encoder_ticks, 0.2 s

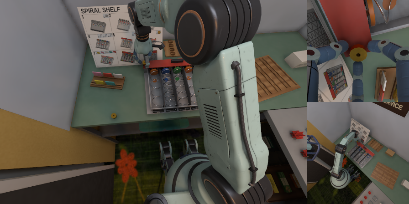R joints -21 33 75 -5 63 -111, 531 208 87, -1 0 -100, -70 71 0, 36, tips 0 -26 147, 23 13 146, -23 13 147. Torso joints 174. Base. Camera 40 205 602, 42 -4 -90, -9 -100 0
1806,2424,2896,1996,2761,782,36,0,-26,147,23,13,146,-23,13,147,174,0,0,2048

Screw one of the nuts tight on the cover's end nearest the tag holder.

1808,2426,2892,2002,2766,453,36,0,-26,147,23,12,147,-22,13,147,174,0,0,2048
